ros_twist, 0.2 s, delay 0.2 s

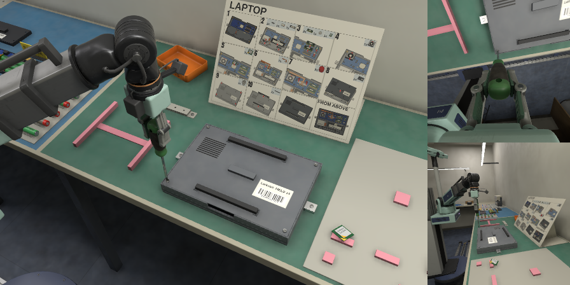R 392 -435 204, 0 0 -100, -17 -99 0, 31. Base. Camera -59 -847 820, 58 35 -74, 46 -88 -6

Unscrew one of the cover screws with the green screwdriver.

twist: {linear: {x: 0.008, y: 0.001, z: 0.001}, angular: {x: -0.01, y: 0.00, z: 2.24}}
gripper: {position: 0.022}
cmd_vel: {linear: {x: 0.000, y: 0.000}, angular: {z: 0.00}}
